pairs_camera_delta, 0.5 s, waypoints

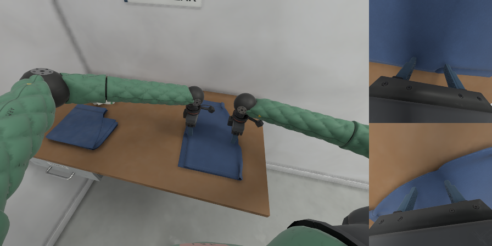R 245 60 837, 0 66 75, -25 73 -64, 69. L 41 24 872, 0 66 75, -25 73 -64, 70. Base. Head -10 48. Camera 1511, 0 -66 -75

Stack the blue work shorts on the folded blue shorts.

R: position x=-7 y=+17 z=+22 | L: position x=+2 y=+16 z=+20 | base forward=+0 left=+0 turn_left=+0.0
